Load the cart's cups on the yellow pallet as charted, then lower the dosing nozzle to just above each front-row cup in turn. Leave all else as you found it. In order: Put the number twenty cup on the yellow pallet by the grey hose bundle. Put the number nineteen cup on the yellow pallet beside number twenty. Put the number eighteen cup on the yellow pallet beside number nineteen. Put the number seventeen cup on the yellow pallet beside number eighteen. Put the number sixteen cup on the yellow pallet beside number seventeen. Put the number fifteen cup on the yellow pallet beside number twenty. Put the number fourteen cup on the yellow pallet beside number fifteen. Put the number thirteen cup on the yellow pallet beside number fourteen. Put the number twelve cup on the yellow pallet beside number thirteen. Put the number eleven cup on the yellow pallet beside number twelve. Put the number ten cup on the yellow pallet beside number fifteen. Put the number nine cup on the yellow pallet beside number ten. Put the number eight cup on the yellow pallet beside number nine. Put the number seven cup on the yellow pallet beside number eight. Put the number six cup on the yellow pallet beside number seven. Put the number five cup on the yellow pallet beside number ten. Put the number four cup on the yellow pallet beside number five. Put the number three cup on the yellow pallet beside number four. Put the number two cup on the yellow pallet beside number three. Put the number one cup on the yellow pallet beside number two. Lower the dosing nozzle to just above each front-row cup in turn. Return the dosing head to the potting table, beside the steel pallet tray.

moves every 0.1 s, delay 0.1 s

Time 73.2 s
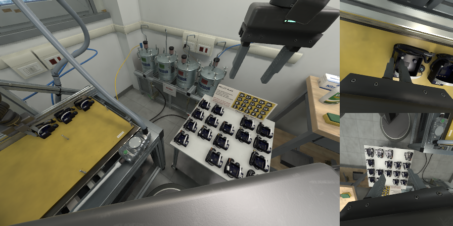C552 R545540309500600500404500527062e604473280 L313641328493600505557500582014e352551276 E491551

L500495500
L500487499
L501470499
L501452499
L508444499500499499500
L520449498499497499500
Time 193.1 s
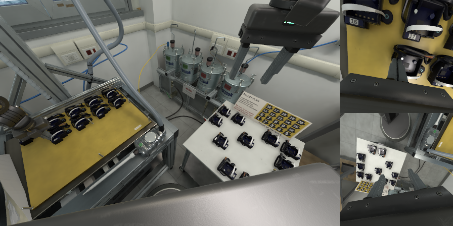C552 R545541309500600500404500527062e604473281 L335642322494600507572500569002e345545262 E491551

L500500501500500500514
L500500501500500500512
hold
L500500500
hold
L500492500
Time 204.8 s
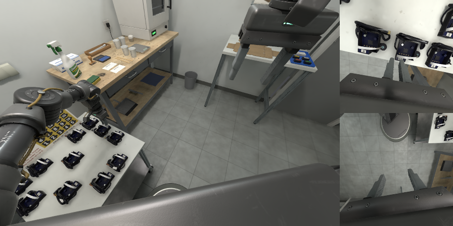C552 R545541309500600500404500527062e604474281 L385666359496600492411500546014e394566311 E491551

L492516483
L494523488
L497525495
L500525499
L501522501
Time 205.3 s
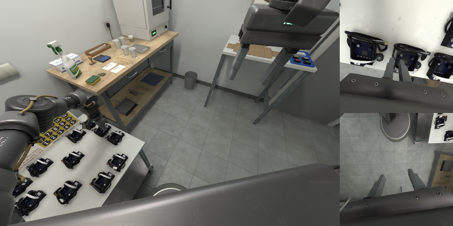C552 R545541309500600500404500527062e604474281 L382675353496600493411500546014e388570307 E491551

L500516499500500501486
L500508499
L499502500
hold
hold
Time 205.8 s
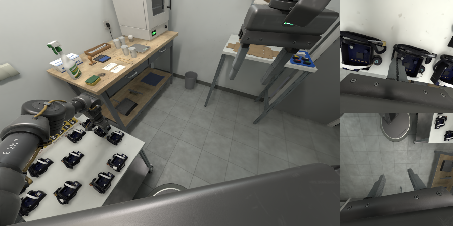C552 R545541309500600500404500527062e604474281 L382681353496600493411499546002e392576307 E491551

hold
hold
hold
L500489500
L500476500
L500458500
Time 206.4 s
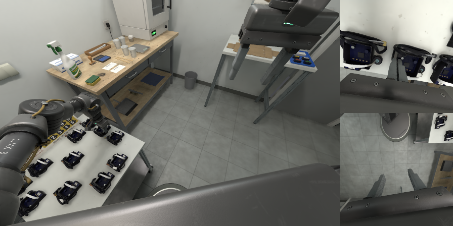C552 R545541309500600500404500527062e604474281 L382678353495600493411499546002e391575307 E491551

L500446499e477455496
L500436500
L501431499
L503430497
L507432494499501499500
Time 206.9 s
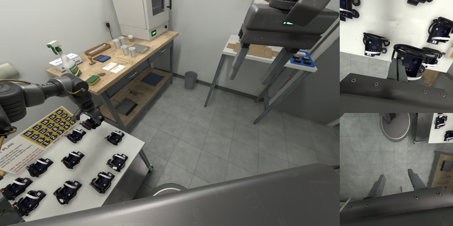C552 R545541309500600500404500527062e604473281 L382649353495600493411499546002e380554304 E491551

L519438487499507499500e489455488
L531445479499513500500e494451488
L542455471499518500500e497457489
L549464468499519500500e503461492
L554469469499520500500e511464497
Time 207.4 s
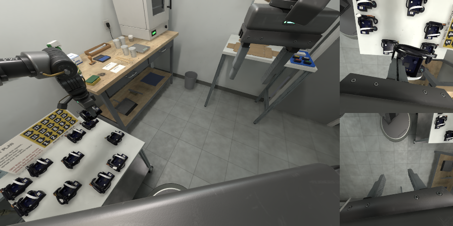C552 R545541309500600500404500528062e604473281 L396622344494600494422499562002e374531298 E491551

L556470471499520500500e516468501
L558471475499521499500e522473505
L560471479499522499500e531468507
L561471481499522500500e539464508
L561470482499521500500e542467508
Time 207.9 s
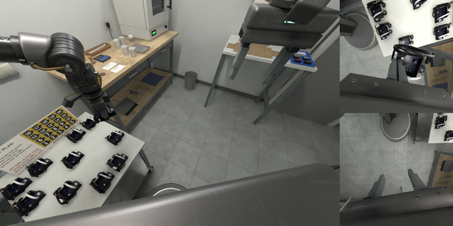C552 R545540309501600500404501528062e604473281 L424607331493600497449499586002e383515298 E491551

L562471482499520500500e542472507
L561471482499520500500e543475506
L557473483500519500500e542477503
L551476485500517499500e538480501
L540482489499513499500
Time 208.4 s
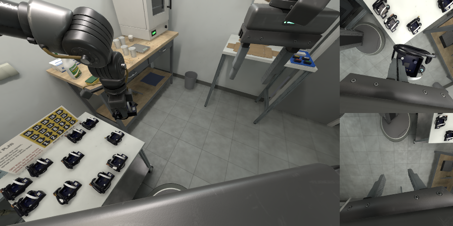C552 R545541309500600500404500527062e604473281 L453592322491600499481499598002e404500301 E491551

L527487492499509499500
L513493496500505500500
L504498499
hold
L500500500
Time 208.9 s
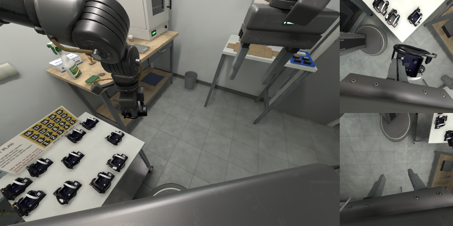C552 R545541309500600500404500527062e604473281 L463588320491600500492500600002e414496301 E491551

hold
B500500501
B500500505
B500500510
B500500516
B500500522
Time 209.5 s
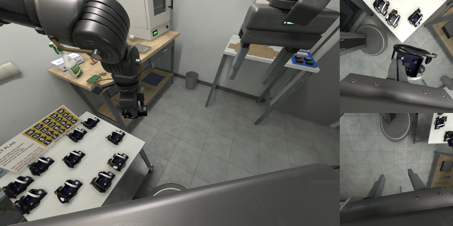C552 R545541309500600500404500527062e604473281 L463588320491600500492500600002e414496301 E490551

B500500528
R499500500 L499500500 B500500533
B500500537
B500500542
B500500547
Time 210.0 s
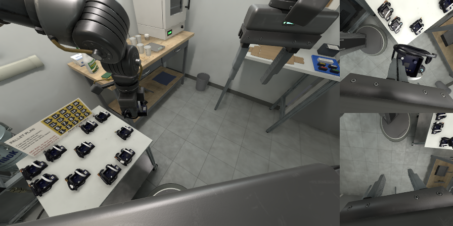C552 R545541309500600500404500527062e604473281 L463588320491600500492500600002e414496301 E490551

B500500551
L499499499 B500500556
B500500560
R499499500 B500500565
L499500500 B500500568
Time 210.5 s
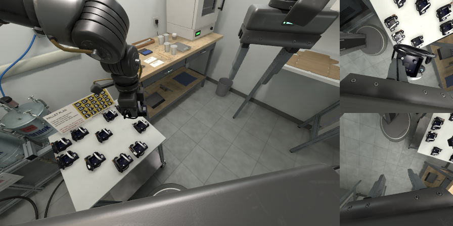C552 R545541309500600500404500527062e604473281 L463588319491600500492500600002e413496301 E490551

B500500570
B500500574
B500500576
R499500499 B500500578
B500500580
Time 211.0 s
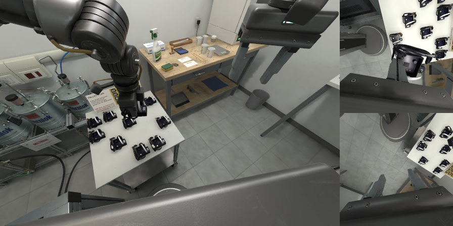C552 R545541309500600500404500527062e604473281 L463588320491600500492500600002e413496301 E491551

B500500581
B500500583
B500500584
B500500585
B500500586
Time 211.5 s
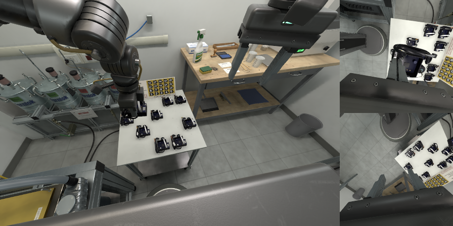C552 R545541309500600500404500527062e604473281 L463588320491600500492500600002e413496301 E491551

B500500584
B500500585
B500500584
B500500582
B500500581
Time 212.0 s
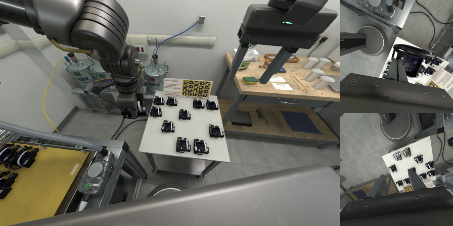C552 R545541309500600500404500527062e604473281 L463588320491600500492500600002e413496301 E491551

B500500579
B500500576
B500500574
B500500569
B500500566
